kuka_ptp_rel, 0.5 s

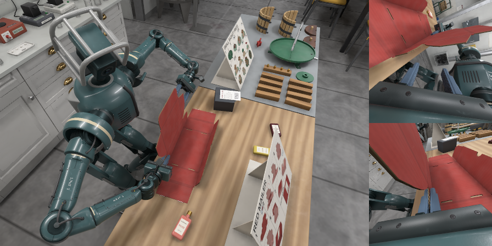R joints 35 82 -60 129 -36 33 -87, 327 -137 830, 13 93 -34, 99 -13 2, 2. L joints 102 83 -116 117 -20 64 -38, 318 193 893, -18 -93 -32, -57 -16 80, 56. Torso joints 249. Base. Camera 509 -668 1706, -12 65 -75, 98 19 0

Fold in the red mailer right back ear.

R: GRIP(0.4)
L: PTP_REL {A1 -6.47, A2 2.13, A3 1.67, A4 1.75, A5 -4.19, A6 -4.16, A7 -35.64}
L: GRIP(58.7)
